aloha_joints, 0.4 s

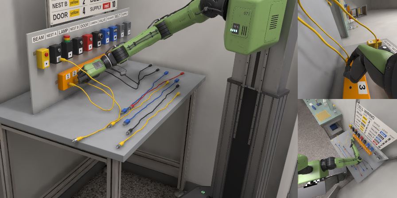R joints -17 60 92 -22 21, 485 -556 79, 37 -59 -72, 93 30 23, 0, tips 18 38 105, 19 51 107, 7 44 67, -10 41 59. Torso joints 773. Base. Camera 1352 712 676, -66 -63 -40, -71 70 6
[-0.297, 1.056, 1.601, -0.376, 0.361, 0.00, 0.018, 0.038, 0.105, 0.019, 0.051, 0.107, 0.007, 0.044, 0.067, -0.010, 0.041, 0.059, 0.773, 0.000, 0.000, 0.000]

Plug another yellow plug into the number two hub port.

[-0.286, 1.054, 1.575, -0.353, 0.362, 0.00, 0.020, 0.055, 0.095, 0.023, 0.035, 0.095, 0.007, 0.044, 0.064, -0.010, 0.041, 0.057, 0.773, 0.000, 0.000, 0.000]
